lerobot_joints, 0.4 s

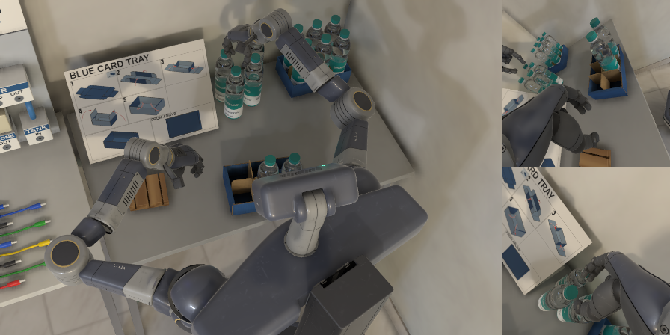R joints 40 90 -63 51 73 -73 -1, 686 -328 268, 0 0 -100, 99 15 0, 42, tips 15 19 124, 24 75 125, 7 75 125, -10 40 66, -21 40 59. L joints 31 89 -84 90 106 -63 -30, 461 1 193, 0 0 -100, -8 100 0, 42, tips 15 -18 125, 24 -75 126, 7 -75 126, -10 -40 66, -22 -39 60. Torso joints 538. Base. Camera -308 469 1635, 40 -37 -84, -59 -80 7
{"right_j1.pos": 39.9, "right_j2.pos": 89.7, "right_j3.pos": -63.2, "right_j4.pos": 51.2, "right_j5.pos": 72.6, "right_j6.pos": -73.3, "right_j7.pos": -0.9, "right_grip.pos": 43, "right_thumb_x.pos": 15.0, "right_thumb_y.pos": 18.7, "right_thumb_z.pos": 124.2, "right_index_x.pos": 23.5, "right_index_y.pos": 75.3, "right_index_z.pos": 125.3, "right_middle_x.pos": 6.5, "right_middle_y.pos": 75.2, "right_middle_z.pos": 124.8, "right_ring_x.pos": -10.0, "right_ring_y.pos": 40.0, "right_ring_z.pos": 66.3, "right_little_x.pos": -21.0, "right_little_y.pos": 39.6, "right_little_z.pos": 59.2, "left_j1.pos": 31.1, "left_j2.pos": 89.0, "left_j3.pos": -84.2, "left_j4.pos": 90.3, "left_j5.pos": 106.4, "left_j6.pos": -62.7, "left_j7.pos": -29.8, "left_grip.pos": 44, "left_thumb_x.pos": 15.1, "left_thumb_y.pos": -18.5, "left_thumb_z.pos": 124.5, "left_index_x.pos": 23.6, "left_index_y.pos": -75.2, "left_index_z.pos": 125.8, "left_middle_x.pos": 6.7, "left_middle_y.pos": -75.3, "left_middle_z.pos": 125.5, "left_ring_x.pos": -9.8, "left_ring_y.pos": -40.2, "left_ring_z.pos": 66.1, "left_little_x.pos": -21.6, "left_little_y.pos": -39.2, "left_little_z.pos": 59.5, "t1.pos": 537.9, "forward.pos": 0.0, "left.pos": 0.0, "turn_left.pos": 0.0}

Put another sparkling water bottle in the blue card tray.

{"right_j1.pos": 39.9, "right_j2.pos": 87.7, "right_j3.pos": -63.6, "right_j4.pos": 51.5, "right_j5.pos": 71.5, "right_j6.pos": -71.8, "right_j7.pos": -1.0, "right_grip.pos": 43, "right_thumb_x.pos": 15.0, "right_thumb_y.pos": 18.9, "right_thumb_z.pos": 124.4, "right_index_x.pos": 23.6, "right_index_y.pos": 75.6, "right_index_z.pos": 125.2, "right_middle_x.pos": 6.6, "right_middle_y.pos": 75.3, "right_middle_z.pos": 124.8, "right_ring_x.pos": -10.1, "right_ring_y.pos": 40.4, "right_ring_z.pos": 65.6, "right_little_x.pos": -21.1, "right_little_y.pos": 39.6, "right_little_z.pos": 58.8, "left_j1.pos": 31.1, "left_j2.pos": 89.0, "left_j3.pos": -84.2, "left_j4.pos": 90.2, "left_j5.pos": 106.4, "left_j6.pos": -62.7, "left_j7.pos": -29.8, "left_grip.pos": 44, "left_thumb_x.pos": 15.3, "left_thumb_y.pos": -17.8, "left_thumb_z.pos": 124.5, "left_index_x.pos": 23.5, "left_index_y.pos": -75.3, "left_index_z.pos": 125.8, "left_middle_x.pos": 6.6, "left_middle_y.pos": -75.8, "left_middle_z.pos": 125.6, "left_ring_x.pos": -9.8, "left_ring_y.pos": -40.3, "left_ring_z.pos": 66.2, "left_little_x.pos": -20.9, "left_little_y.pos": -39.2, "left_little_z.pos": 58.7, "t1.pos": 537.8, "forward.pos": -0.1, "left.pos": 0.0, "turn_left.pos": 0.0}
